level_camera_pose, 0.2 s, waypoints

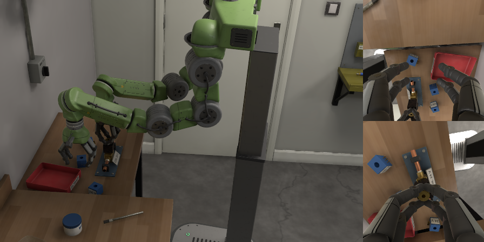R -266 1052 1516, 0 100 0, 95 0 -32, 0, tips 19 -4 147, 18 7 147, -18 7 146, -18 -5 146. L -340 995 1298, 0 100 1, -99 0 13, 60, tips 18 38 147, 18 -38 147, -18 -38 147, -18 38 147. Base. Camera 1164, 2 53 85, 100 -4 0
R433763629500600500595500468000t500500500i500500500m500500500r500500500 L415749575500600501401500513060t500500500i500500500m500500500r500500500 B500500500

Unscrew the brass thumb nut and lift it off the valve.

R433763629500600500599500516000t500509496i500485492m500488494r500514493 Li500499500m500499500
